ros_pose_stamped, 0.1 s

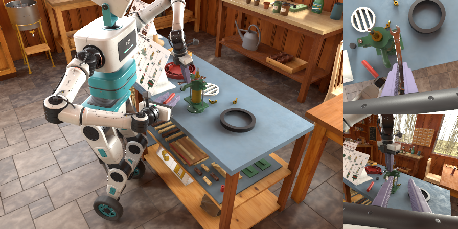R 444 -219 337, 16 98 -14, 99 -16 0, 40. L 428 83 256, 15 19 -97, 72 -69 -2, 12. Base. Camera 785 -1251 1037, -26 77 -59, 95 31 -1
right_pose: {position: {x: 0.4436, y: -0.2189, z: 0.3373}, orientation: {x: -0.575, y: -0.490, z: -0.500, w: 0.423}}
right_gripper: {position: 0.0399}
left_pose: {position: {x: 0.4283, y: 0.0829, z: 0.2559}, orientation: {x: -0.913, y: -0.389, z: -0.109, w: 0.060}}
left_gripper: {position: 0.0120}
base: {forward: 0.0000, left: 0.0000, turn_left: 0.000}

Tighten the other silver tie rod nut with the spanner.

right_pose: {position: {x: 0.4436, y: -0.2188, z: 0.3374}, orientation: {x: -0.575, y: -0.489, z: -0.501, w: 0.422}}
left_pose: {position: {x: 0.4506, y: 0.0593, z: 0.2475}, orientation: {x: -0.849, y: -0.510, z: -0.118, w: 0.075}}
left_gripper: {position: 0.0000}
base: {forward: -0.0001, left: 0.0001, turn_left: 0.000}
